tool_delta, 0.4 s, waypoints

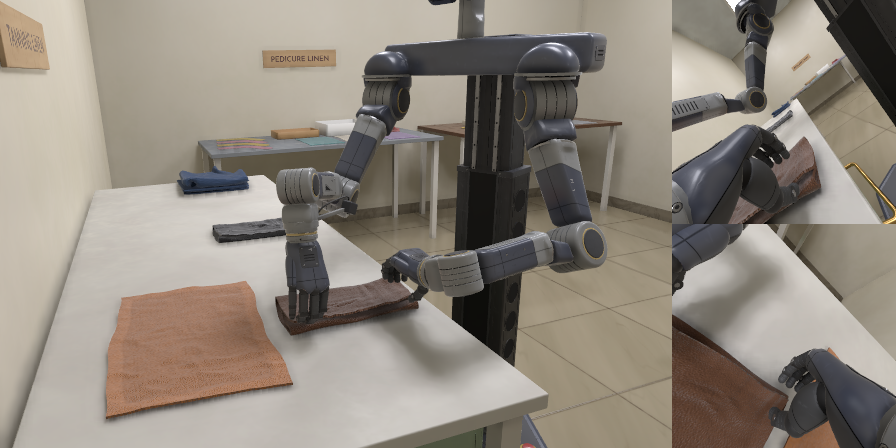R -64 443 936, -19 91 37, 32 42 -85, 36, tips 15 21 124, 21 72 125, 4 73 125, -12 72 121, -28 75 109. L 139 442 1014, -20 83 52, 30 55 -78, 36, tips 15 -21 124, 21 -72 126, 4 -73 125, -13 -73 122, -28 -75 109. Base. Camera 1301, -1 28 96, 100 3 0

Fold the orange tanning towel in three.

R486537435462500502499t500500500i500500500r500500500l500500500 L490526429448500500501t500500500i500500500m500500500r500500500l500500500 B500500500
